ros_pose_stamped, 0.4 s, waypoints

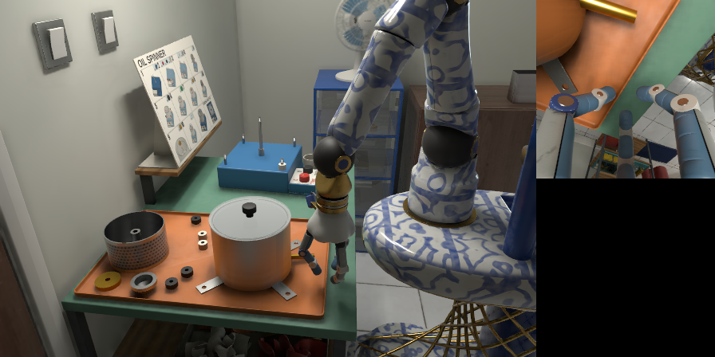R 301 206 44, 1 0 -100, -100 -1 -1, 30, tips 0 -23 146, 20 12 146, -20 12 147. Base. Camera 280 899 594, 18 -88 -44, -98 -18 -4
pose: {position: {x: 0.3011, y: 0.2056, z: 0.0442}, orientation: {x: -0.709, y: 0.705, z: -0.002, w: 0.003}}
gripper: {position: 0.0302}
thumb: {thumb_x: 0.0000, thumb_y: -0.0228, thumb_z: 0.1462}
index: {index_x: 0.0200, index_y: 0.0119, index_z: 0.1464}
middle: {middle_x: -0.0199, middle_y: 0.0119, middle_z: 0.1468}
base: {forward: 0.0000, left: 0.0000, turn_left: 0.000}

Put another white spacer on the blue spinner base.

pose: {position: {x: 0.2994, y: 0.2025, z: 0.0179}, orientation: {x: -0.712, y: 0.702, z: -0.002, w: 0.003}}
gripper: {position: 0.0308}
index: {index_x: 0.0201, index_y: 0.0120, index_z: 0.1472}
middle: {middle_x: -0.0205, middle_y: 0.0117, middle_z: 0.1468}
base: {forward: 0.0001, left: 0.0001, turn_left: 0.000}
